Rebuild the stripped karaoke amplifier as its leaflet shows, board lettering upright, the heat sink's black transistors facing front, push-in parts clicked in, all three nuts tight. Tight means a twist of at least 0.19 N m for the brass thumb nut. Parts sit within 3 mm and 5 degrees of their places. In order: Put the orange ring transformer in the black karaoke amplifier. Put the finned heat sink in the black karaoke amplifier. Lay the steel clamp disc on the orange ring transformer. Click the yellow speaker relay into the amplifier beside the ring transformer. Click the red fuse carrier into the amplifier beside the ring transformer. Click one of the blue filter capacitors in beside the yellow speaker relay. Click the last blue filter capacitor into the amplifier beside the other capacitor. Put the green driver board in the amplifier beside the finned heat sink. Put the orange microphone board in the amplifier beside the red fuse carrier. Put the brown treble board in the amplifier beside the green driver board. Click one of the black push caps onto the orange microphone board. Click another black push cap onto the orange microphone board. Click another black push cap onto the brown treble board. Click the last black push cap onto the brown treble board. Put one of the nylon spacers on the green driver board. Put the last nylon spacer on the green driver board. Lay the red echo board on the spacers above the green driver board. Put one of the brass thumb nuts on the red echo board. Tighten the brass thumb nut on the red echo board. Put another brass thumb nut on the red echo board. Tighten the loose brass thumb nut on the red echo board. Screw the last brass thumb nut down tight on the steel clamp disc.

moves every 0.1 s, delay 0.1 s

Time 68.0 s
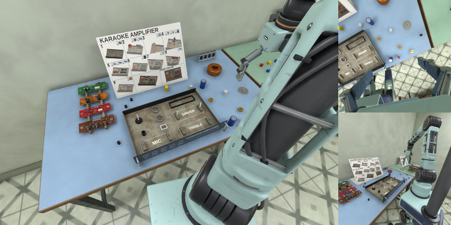C554 R578597361500600500598500519138e537501288

hold
R495504506
R488510515
R481519524
R476526531500500500466
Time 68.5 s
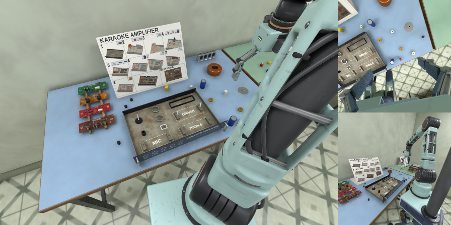C554 R574600366500600500598500519138e538502290

R473530534
R472531535
R472531534
R473530534
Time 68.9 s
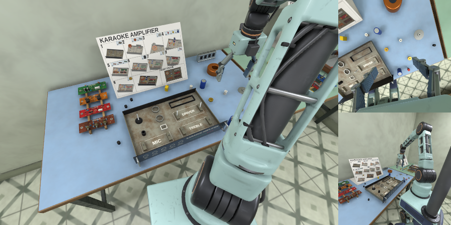C554 R563613381500600499598500519106e540507303

R473531534
R473531534
R475532532
R478533528
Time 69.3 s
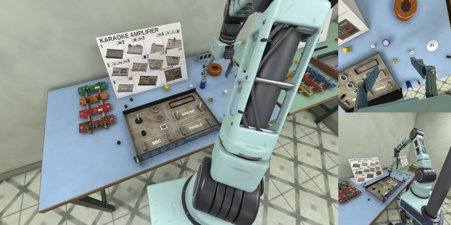C554 R551626396500600499598500519104e540515317

R485529519
R493522510
R498513503
hold
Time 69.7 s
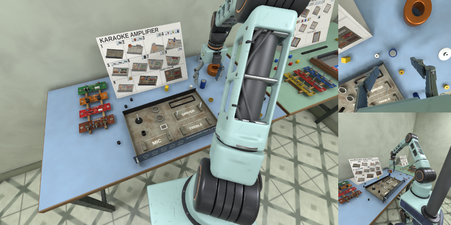C554 R546638403500600499598500519104e538524328

R500501500
hold
hold
B501499501
B502495502
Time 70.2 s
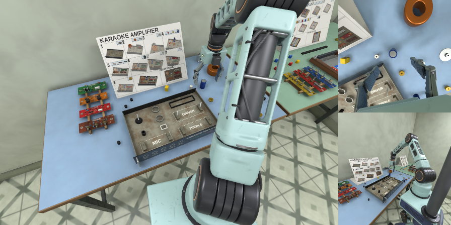C554 R546639403500600500598500519104e538524328

B504490504
B507484506
B509480509
B511476511
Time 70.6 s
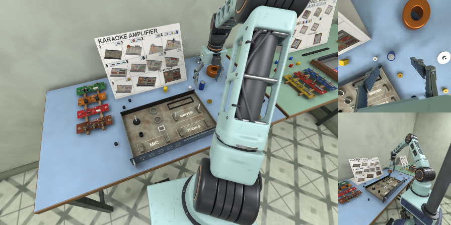C554 R546638403500600500598500519104e538524327

B513472512
B514469513
B515466514
B516465515
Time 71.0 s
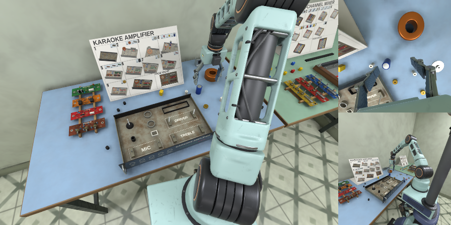C554 R546639403500600500598500519104e537524327

B516464515
B516464516
B516464515
B516466515
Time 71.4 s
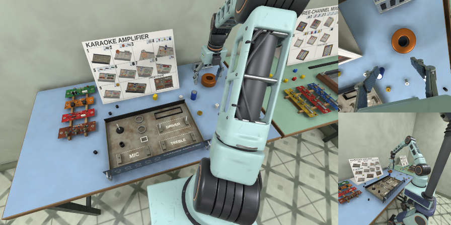C554 R545639403500600500598500519104e537524327

B515468514
B513470513
B512473511
B510477510
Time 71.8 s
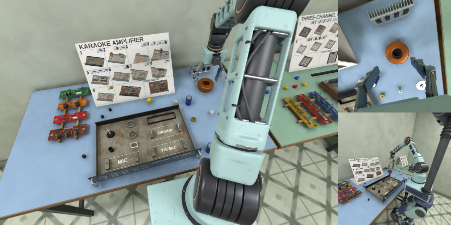C554 R545639403500600500598500519104e537524327

B508482508
B506486506
B504491504
hold
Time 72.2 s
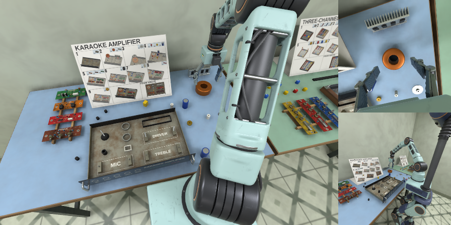C554 R545639403500600500598500519104e538524328

hold
hold
hold
hold
R498509502
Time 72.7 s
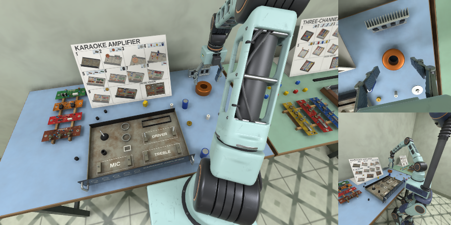C554 R545639403500600500598500519104e538524328

R496518504
R497518503
R499511501
R499510499
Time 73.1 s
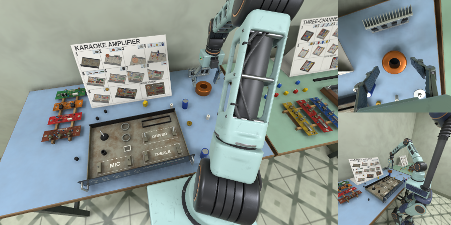C554 R545644404500600500598500519104e538527331

R499513500
R500514500
R500513500
R500510500
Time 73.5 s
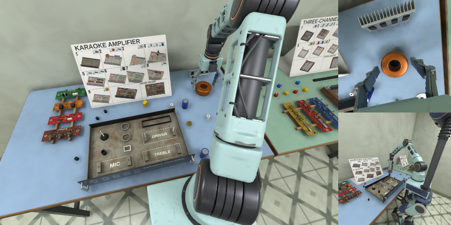C554 R544649404500600500598500519104e539529333

R500506500
R500502500
hold
R500500500500500500460
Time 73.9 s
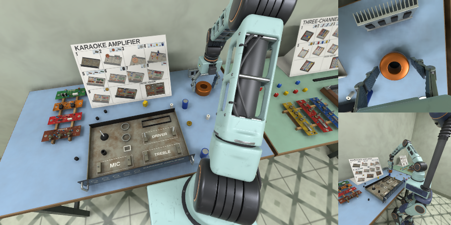C554 R544652404500600500598500519104e539530334

R500500500500500500460
R500500500500500500460
R500500500500500500460
R500500500500500500490
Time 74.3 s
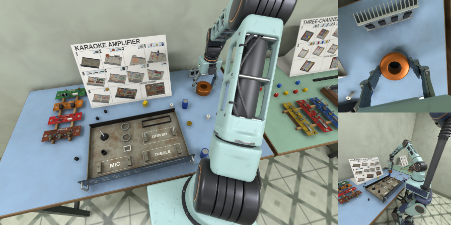C554 R544652404500600500598500519088e539530334

R500500500500500500490
R499499500500500500490
R494489497500501500500
R487477492500503500500
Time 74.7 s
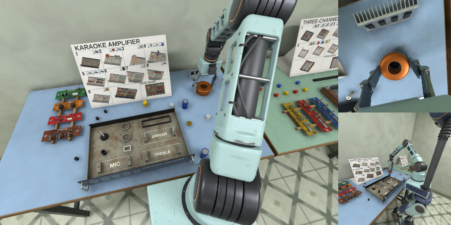C554 R544652404500600500598500518087e539530334

R475469486501506500500
R464467478500509500500
R457472474500510500500
R456476473500510500500
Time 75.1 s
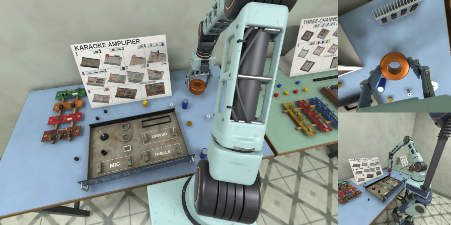C554 R531641397500600500600500508087e532521326

R456479472499510500500
R456479473499510500500
R456480473500511500500
R457480473500511501500
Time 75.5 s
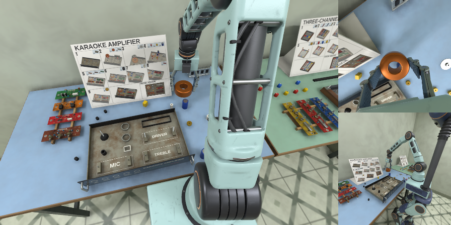C554 R512634385501600500600499492087e522512316

R456481473500510501500
R456483473499510500500
R454486472499510500500
R454488472500510500500
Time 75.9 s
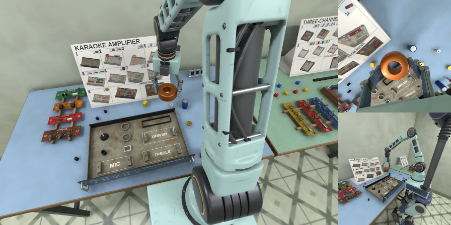C554 R492627373501600500597499476087e515507306

R455489471500510501500
R455489471500510501500
R455490472500510500500
R454491472500510500500
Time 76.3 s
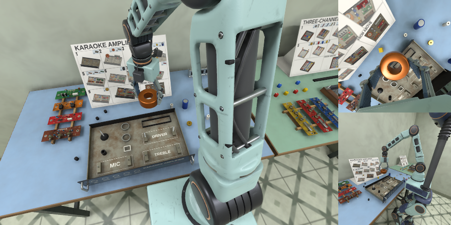C554 R472624361500600500592500461087e509504299

R454491472500510501500
R454492471500511501500
R454494471500511501500
R454498471499509500500
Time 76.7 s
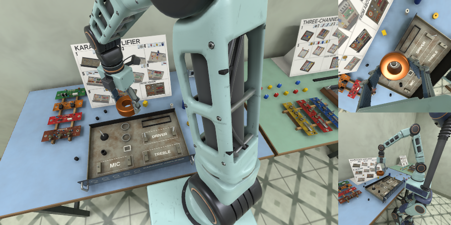C554 R452622349500600501584500446087e503504295

R455503472499506500500
R456509472500503501500
R461520475
R469529480
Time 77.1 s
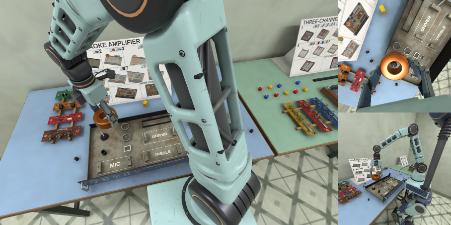C554 R432626337500600500580500439087e493507295

R481535488
R491534494
R499525498
R501513500e495507509
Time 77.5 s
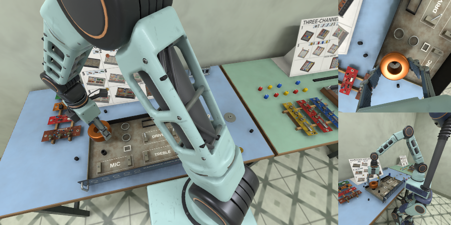C554 R424642332500600500580500440087e483514299

R501504500
hold
R501496500
hold
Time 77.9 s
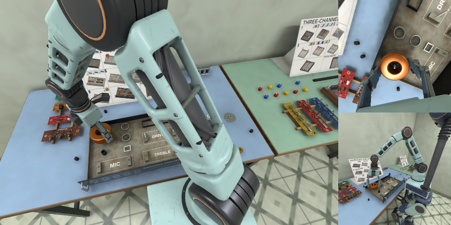C554 R424645332500600500580500440087e481516301

hold
hold
R501497500
R501499500
R501500500
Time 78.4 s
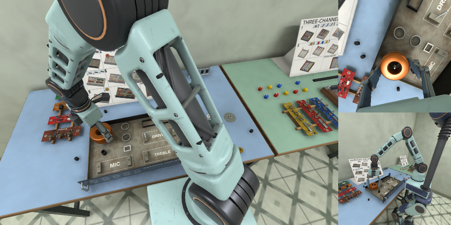C554 R424645332500600500580500440087e481515301

R501500500
R500499500
R500500500
R500500500
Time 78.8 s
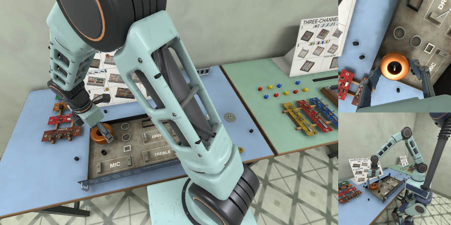C554 R424647332500600500580500440087e481516302

R501501500
R500502500
R500502500
R500501499
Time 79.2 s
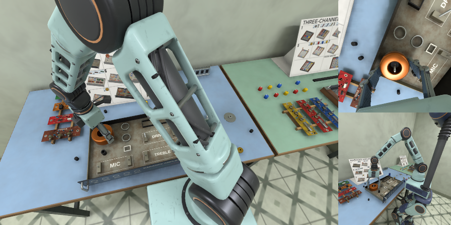C554 R424649333500600500580500440087e480517303

R501499499
hold
hold
R500497500
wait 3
R500500500500500500510
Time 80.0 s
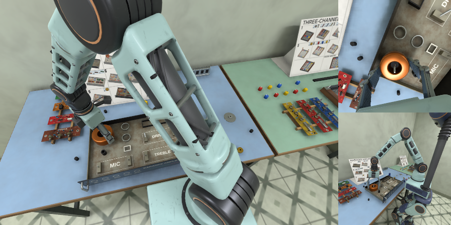C554 R424649333500600500580500440087e479517303

R500500500500500500507
hold
hold
R501495499
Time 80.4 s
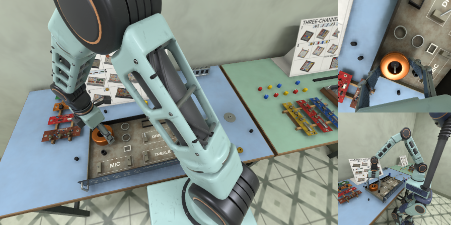C554 R424649333500600500580500440095e479518303

R501483499
R503470501500502500500
R509460507500504500500
R519460513500506499500
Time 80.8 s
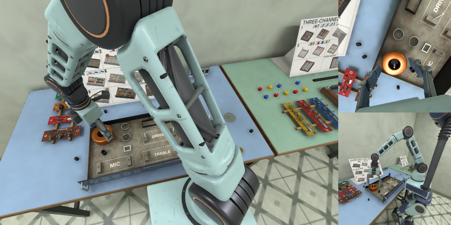C554 R425640333500600501579501438095e482514301

R531470521499507499500
R540484526499507500460
R544495529500506500460
R545499530500506499460
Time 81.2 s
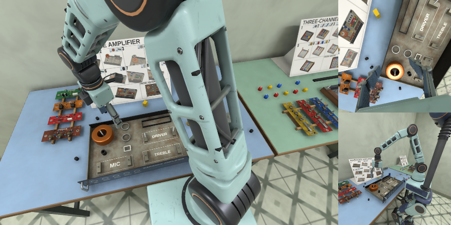C554 R440629342499600500572501431093e493508297

R544501530500507499460
R545500530500507500467
R545500529500507500500
R545500530500507499500
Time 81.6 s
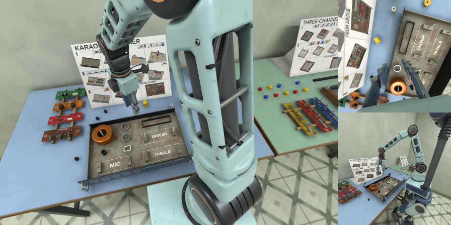C554 R460629355499600500565500424044e501506299

R544501530500506499500
R544501531500506499500
R544501532500507499500
R543501534501507500500
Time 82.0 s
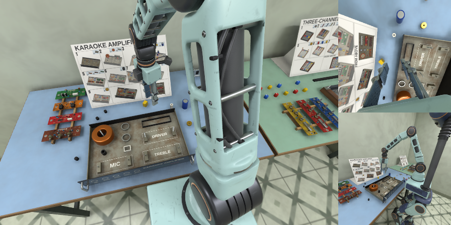C554 R479629368500600499557499418044e506507303

R540502536501507500500
R537503538500507499500
R536503541500507499500
R535503541501507500500
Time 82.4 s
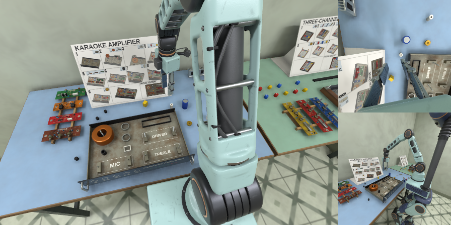C554 R497630384500600499548499412044e510511312

R535503541501506500500
R534504541501506500500
R534504541501507500500
R535504541501507500500e515525528
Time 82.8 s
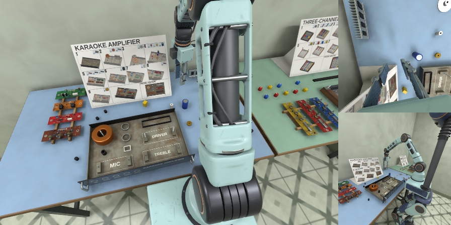C554 R512632402500600500539500408044e515519324

R535504542501507500500e517528529
R534504542501507500500
R534504541501506499500
R534504540501506499500
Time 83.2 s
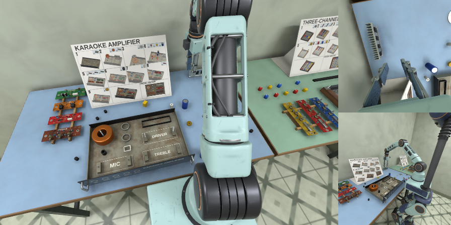C554 R528633420500600499529499404044e522531337

R532505538501506500500
R528507533501506500500
R518510522501504500500
R509509513501502500500
